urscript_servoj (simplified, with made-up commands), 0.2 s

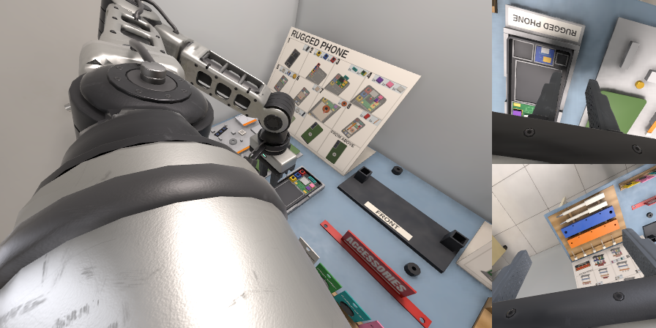R joints 0 130 43 99 -38 115 -143, 273 -297 521, 0 0 -100, 0 100 0, 110. L joints 68 92 -99 130 70 -66 55, 262 359 56, 0 0 -100, -22 97 0, 30. Torso joints 418. Base. Head 66 49. Camera 71 71 508, 26 60 -76, 92 -40 0
right: servoj([0.0086, 2.2738, 0.7450, 1.7211, -0.6580, 2.0048, -2.4928])
right: rq_move(0)
left: servoj([1.1895, 1.6141, -1.7230, 2.2753, 1.2191, -1.1596, 0.9593])
left: rq_move(185)
set_torso([0.418])
set_base([0.000, 0.000, 0.0000])
set_head([1.1584, 0.8569])

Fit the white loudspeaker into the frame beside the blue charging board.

left: servoj([1.3489, 1.6978, -1.8348, 2.1624, 1.3111, -1.1557, 0.7691])
set_head([1.1555, 0.8564])
